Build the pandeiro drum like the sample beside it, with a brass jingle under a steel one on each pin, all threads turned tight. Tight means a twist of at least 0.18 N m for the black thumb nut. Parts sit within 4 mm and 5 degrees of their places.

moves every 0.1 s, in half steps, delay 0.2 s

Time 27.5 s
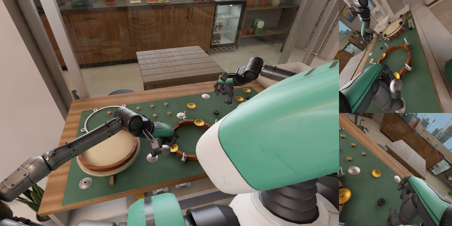C541 R563621417496600499466500594031t516514608i516579608m506543574r490541565l478539560e643581338 L497630350500600499426500433022t517478607i517428608m506455564r490457557l478459551e422575268

R585500566503500497500 L524518524
R585500566502500496500e467506524 L512512508500496500500
R581504561502500496500
R572508554
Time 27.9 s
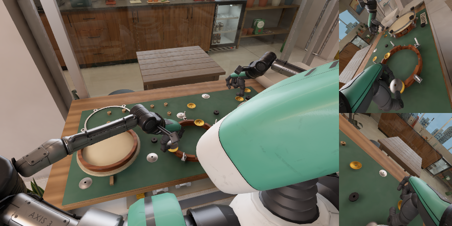C541 R578621430498600499465500594031t516514608i516579608m506543574r490540566l478539560e644582338 L502632356500600500432500427022t517478607i517428608m506455564r490457557l478459551e424571275

R553524536501500499500
R529546517
R510560502501500499500
R502560496
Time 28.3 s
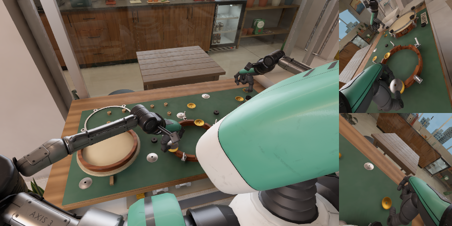C541 R592626440499600500465500594031t516514608i516579608m506543574r490540566l478539560e643584339 L502632356501600499432500427022t517478607i517428608m506455564r490457557l478459551e425571276

R500542494
R500522494 L502500496
hold
hold
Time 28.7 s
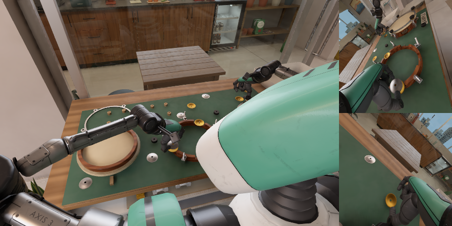C541 R592634441500600500465500594031t516514608i516579608m506543574r490540566l478539560e644588339 L502632356501600499432500427022t517478607i517428608m506455564r490457557l478459551e425571276

hold
R500518494 L500510497
R500534494 L500518497
R500542494e462516526 L500522497
R500530497t500503499i500497500 L500518497t500493498i501507498m500500499r500500499
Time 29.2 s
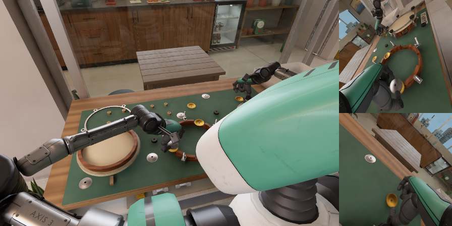C541 R592638440500600500465500594031t516514608i516579608m506543574r490540566l478539560e644589339 L502634356501600499432500427022t517478607i517428608m506455564r490457557l478459551e425572276

R500516494t501505499i501495500 L499512496t500498499i500502499
Lt500501500i500499500m500500501r500500501
R502506493t501504499i501495500 Lt500502500i500498500m500500501r500500501
Rt500504500i500495500 L502498496t500503500i500498500
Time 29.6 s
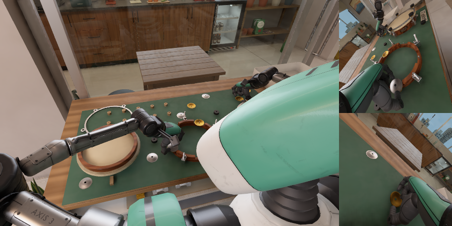C541 R592641441500600501465499594026t517518607i516576608m506543574r490540566l478539560e643589339 L502636356501600499432500427022t517479607i517428608m506455563r490457556l478459551e425572276

R502506493t500503500i501495500 L502478496500496500500t499505501i499494500m500501503r500500502l500501501
Rt500503500i501495500 L502454496500492500500t499505501i499494501m500501505r500500504l501502505
Rt500497500i500499500 L500422497501484501500m500500506r500502506l500501504
Rt500500499i500497499m500500499l501500499 L494402500501476501500m500500506r500501504l501501503
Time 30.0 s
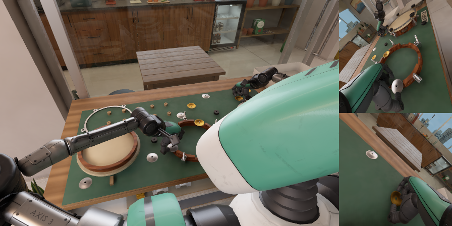C541 R592641441500600501465499594021t517522607i517573608m506543574r490540566l478539560e643589339 L502632356501600499434500425030t516484607i516423608m506456567r490458559l478460553e425570275

Rt500502499m500500497r500501498l501501498 L474400510500468500500m500501505l500500502e510476505
R502502493i501496499r500500497l501500497 L446418524500464500500r500500502
R502492493t500503500i500496500m500500497r500500497 L418448538500464500500m500501502l500500502
R500476494500498500500m500500497r500500497l500500498 L403476544499466501500m500500501r500500502
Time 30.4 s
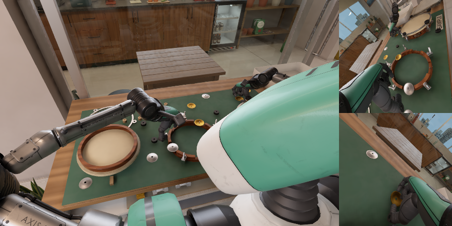C541 R592642441500600501465499594022t517521606i517572607m506543572r490540564l479539558e643589339 L496613359501600500451501413032t516485608i516421609m506456573r490459563l478461556e425566271

R502448496500492500500t500504499i500496499r500501498l500501498 L400496544499466501500r500501502l501500502
R499424493500484500500t501505499i501495499m500500498r500501498 L407506540501466501500
R494406484500480500500t501506498i501494498m500501498r500501498l500501498 L426514531501474501500l500500502
R485406468500476500500t500507498i501493498m500501498r500501498l500501498e468476521 L449518521501484501500l500500501
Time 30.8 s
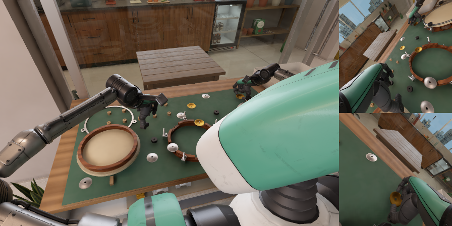C541 R592633441500600500460500592021t517521607i517571608m506543569r490541561l479540555e643587339 L477610368501600500473500404032t516485608i516421609m506457574r490460566l479461558e424567268

R467434441500474500500t500508498m500500497r500501498l500501498e484482509 L474514510
R451468415500474500500i501492497m500500497r500501498l500501498 L490506501
R441494400499474499500
R440500396499476501500t500509497i501491497m500501498r500501498l500500498
